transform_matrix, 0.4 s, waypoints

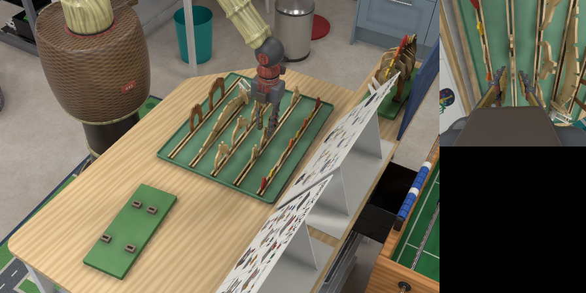R 703 173 94, 0 0 -100, -96 -27 1, 26. Base. Camera 1472 -710 1171, -53 47 -71, 69 72 -3
matrix: 0.275 -0.961 -0.005 0.703 -0.961 -0.275 -0.003 0.173 0.002 0.006 -1.000 0.094; gripper: 0.026
base: 0.000 0.000 0.000

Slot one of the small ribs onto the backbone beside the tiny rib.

matrix: 0.275 -0.961 -0.005 0.703 -0.961 -0.275 -0.004 0.173 0.003 0.006 -1.000 0.089; gripper: 0.000
